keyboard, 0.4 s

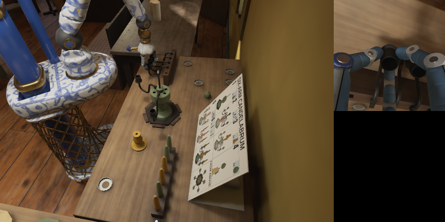R -144 709 1029, -4 100 1, 38 1 92, 22, tips 0 -19 147, 16 10 146, -17 10 147. Base. Camera 1551, -4 72 69, 100 5 0

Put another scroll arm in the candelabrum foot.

> r3 k1 l4 x18 thumb 0 14 -9 index -16 -9 -12 middle 17 -9 -13
